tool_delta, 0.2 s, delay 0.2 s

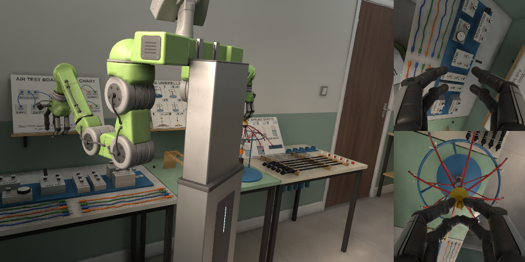R 291 290 1736, 0 100 0, 73 0 -68, 9, tips 19 -12 146, 18 13 145, -18 6 145, -18 -4 146. L -557 314 1217, -29 93 24, -71 -37 60, 40, tips 18 28 147, 18 -28 146, -18 -28 147, -18 28 146. Base. Camera 639, 2 22 98, 100 -7 0

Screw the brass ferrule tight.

R505487500500500588491t500510497i500485495m500486494r500515493 L500500500500500500500t500500500i500500500m500500500r500500500 B500500500
